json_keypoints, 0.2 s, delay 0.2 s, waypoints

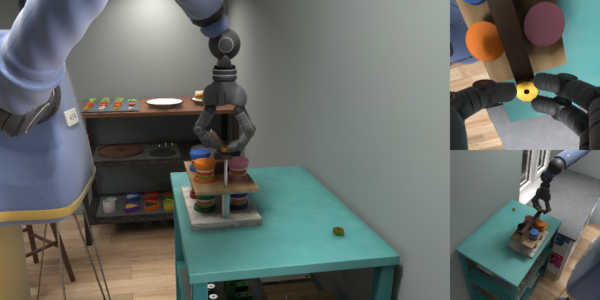R 559 -167 213, 1 0 -100, 97 -25 1, 18, tips 0 -21 159, 15 19 161, -15 19 160. Base. Camera 454 -1282 530, 9 96 -27, 100 -9 0
{"arm": {"points": [557.8, -166.8, 332.5, 540.3, -162.5, 212.4, 576.8, -171.8, 212.7], "thumb": [0.0, -21.3, 158.8], "index": [15.2, 18.8, 160.7], "middle": [-15.2, 18.9, 160.5]}, "base": [0.0, 0.0, 0.000]}

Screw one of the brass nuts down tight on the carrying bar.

{"arm": {"points": [558.6, -167.0, 332.2, 551.4, -159.1, 212.2, 566.4, -175.5, 212.3], "thumb": [0.0, -13.9, 154.4], "index": [15.2, 13.2, 157.0], "middle": [-15.2, 13.2, 157.3]}, "base": [-0.2, 0.3, 0.000]}
